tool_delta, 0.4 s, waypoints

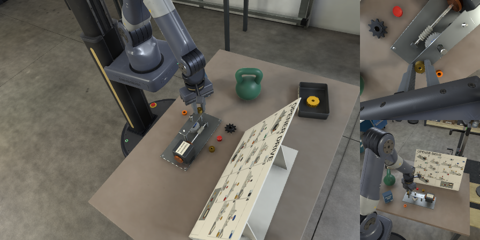R -48 726 627, 0 100 0, -90 0 -43, 22. Base. Camera 1541, -13 77 62, 99 17 0

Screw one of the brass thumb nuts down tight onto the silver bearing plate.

R500500500500500571478 B500500500
